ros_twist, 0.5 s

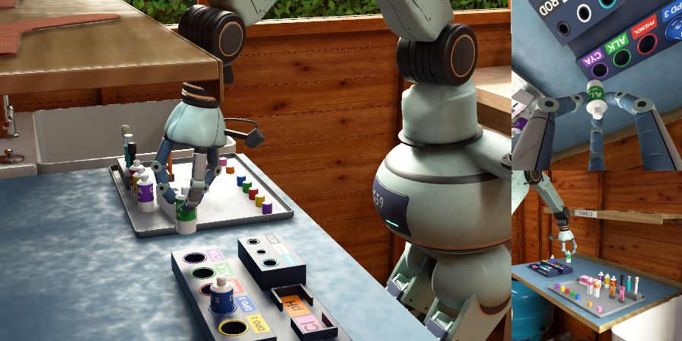R 528 221 128, 19 -2 -98, 84 52 16, 25, tips 0 -21 146, 18 10 146, -17 10 146. Base. Camera 718 1226 512, -27 -91 -32, -96 29 -1

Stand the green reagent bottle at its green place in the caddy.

twist: {linear: {x: -0.014, y: 0.132, z: -0.052}, angular: {x: -0.02, y: 0.02, z: 0.01}}
gripper: {position: 0.010}
thumb: {thumb_x: 0.000, thumb_y: 0.000, thumb_z: 0.000}
index: {index_x: 0.000, index_y: 0.000, index_z: 0.000}
middle: {middle_x: 0.000, middle_y: 0.000, middle_z: 0.000}
cmd_vel: {linear: {x: 0.000, y: 0.000}, angular: {z: 0.000}}
